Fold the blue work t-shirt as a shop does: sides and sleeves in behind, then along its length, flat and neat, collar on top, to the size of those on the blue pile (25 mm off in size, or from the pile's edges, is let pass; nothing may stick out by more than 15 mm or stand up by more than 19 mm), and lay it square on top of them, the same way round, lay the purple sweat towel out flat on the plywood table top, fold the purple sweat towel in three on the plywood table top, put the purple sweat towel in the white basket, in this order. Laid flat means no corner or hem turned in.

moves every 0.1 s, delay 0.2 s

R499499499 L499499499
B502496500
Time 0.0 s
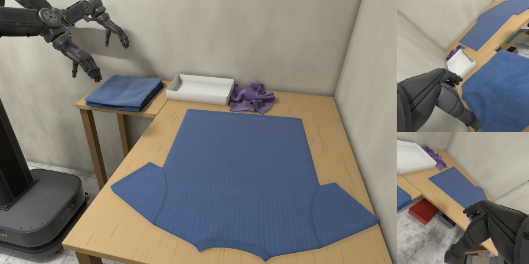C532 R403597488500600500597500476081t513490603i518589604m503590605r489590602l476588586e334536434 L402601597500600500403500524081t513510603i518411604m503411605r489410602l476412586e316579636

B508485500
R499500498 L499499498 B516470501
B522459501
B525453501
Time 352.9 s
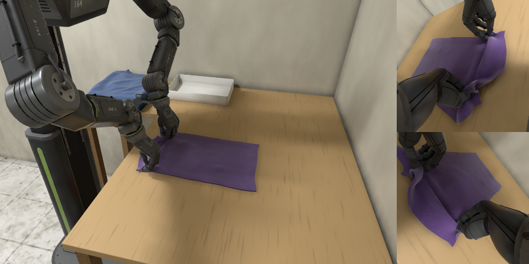C532 R460649431475597500597525502000t515540603i520550607m505545605r489538602l477540592e430560370 L470649472482597518431475567000t518460602i517448606m504454604r489458602l477456592e472562545

L500500500
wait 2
R498500500t503530479i496473487m499490494r500501501l500501500 L499499501t501471480i499525488m500510495
R497499500t500517491i497482493m499494497r500504501l499504500 L498499502t498485492i500516494m500504498r500497500l500497500
R496499500t498496500i498496497m499503499r500508500l499512501 L497499502t495504501i500505498m500497500r500493500l500492500
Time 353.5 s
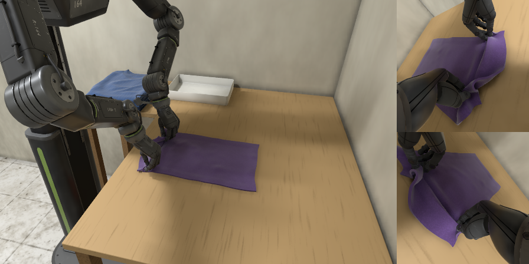C532 R460650431476597500597524502000t515540603i520550607m505545605r489538602l477540592e430560370 L471649472482597517431475568000t518460602i517448606m503454604r489458602l477456592e472562545

R495499500t498492502i498496498m500503500l500506500 L496498502t494510503i500503499m501494502l500493500
R495499500t497485502i497501498m500509500r500511500l501509500 L496498503t493516503i499499499m501490502r500492500l500494500
R495498500t497488502i497497498m500506501r500505500l501503499 L496498503t493512502i500502499m501494502r500497500
R495498500t498486501i498504498m500510501r500508500l500507500 L497498503t496512500i499495499m501490501r500493500l500494500
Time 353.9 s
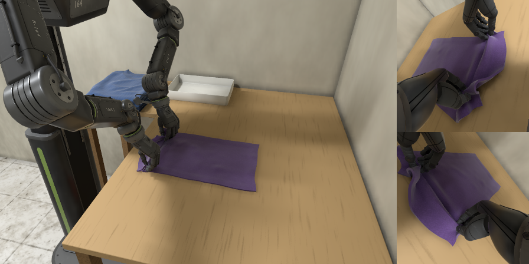C532 R460649431476597500597524502000t515536603i519551606m503546604r489546602l476549592e429560369 L470649473482597517430475568003t515466604i518449606m503452605r489452602l477450592e472562545

R495497500t500497500i500502500m500502500r500503500l500503500 L497498503t500502500i500499500m500499500r500498500l500497500
R495498500t500495500i501508501m500506500r500508500l500508500 L497498503t501504499i500494500m500495499r500493500l500493500
R496498500t501499500i501504501m500501500r500504500l500504500 L496498503t502500499i500497500m499500499r500497500l500497500
R496498500t500495500i500507500m500506500r500507500l500507500 L496497502t501505500i500494500m500495500r500493500l500493500
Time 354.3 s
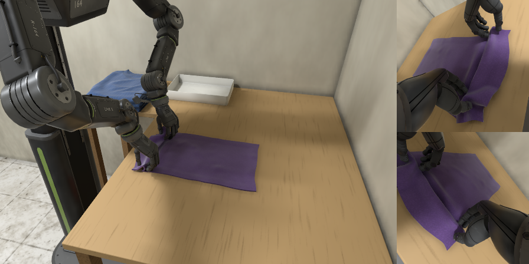C532 R458649431476597500597524502018t512523605i517552605m503555605r489553602l477554592e428560369 L469649474482597517430475567020t511478605i517446605m504444606r489446602l477445592e471562546

R496497500t500499500i500502500m500501500r500502500l500502500e503498499 L496497502t501502500i500498500m500498500r500498500l500497500
R496497500t500494500i500506500m500506500r500506500l500506500 L496498503t500506500i500494500m500494500r500494500l500494500
R496498500t500498500i500502500m500501500r500501500l500502500 L497498503t500502500i500498500m500498500r500498500l500498500
R495498500t500493500i500506500m500506500r500506500l500506500 L497498503t500506500i500494500m500494500r500494500l500494500
